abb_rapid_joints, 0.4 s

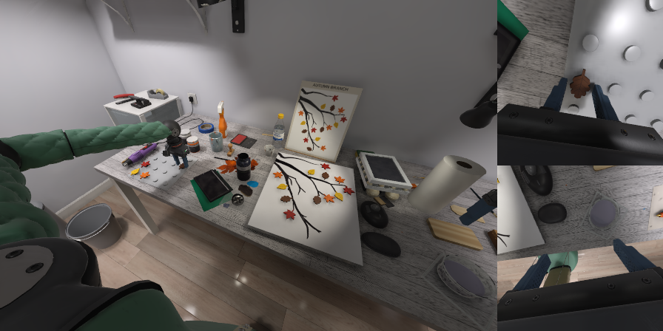R joints 125 83 -117 133 98 -93 49, 523 -422 1041, 0 0 -100, 0 -100 0, 110. L joints 67 78 -82 100 83 -76 -160, 675 618 792, 0 0 -100, 4 100 0, 45. Torso joints 630. Base. Head 21 41. Camera 138 31 1398, 70 27 -66, 35 -93 0
T_ROB_R: MoveAbsJ [125.2,82.9,-117.5,132.8,97.7,-92.6,49.2], vmax, fine, tool0;
T_ROB_R: g_MoveTo 110.0;
T_ROB_L: MoveAbsJ [66.9,78.3,-82.1,99.8,82.7,-76.0,-160.2], vmax, fine, tool0;
T_ROB_L: g_MoveTo 44.7;
Set_torso [630.4];
Set_base [0.0,0.0,0.0];
Set_head [20.8,40.7];

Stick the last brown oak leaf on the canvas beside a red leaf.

T_ROB_L: MoveAbsJ [66.7,78.2,-82.1,99.7,82.6,-75.8,-160.3], vmax, fine, tool0;
T_ROB_L: g_MoveTo 4.7;
